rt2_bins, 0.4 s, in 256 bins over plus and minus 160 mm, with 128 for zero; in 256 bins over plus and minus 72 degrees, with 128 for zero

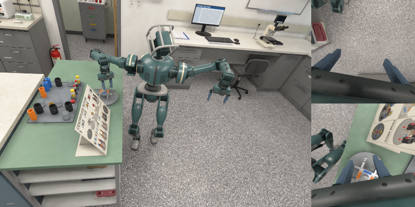R 283 -349 198, 16 16 -97, 72 -69 0, 50. L 336 473 284, 0 0 -100, 0 100 0, 110. Base. Camera 1352 18 1034, -76 1 -65, -9 99 13

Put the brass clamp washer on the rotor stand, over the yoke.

0 128 128 128 128 128 128 140 128 128 128 128 128 128 0 165 136 128
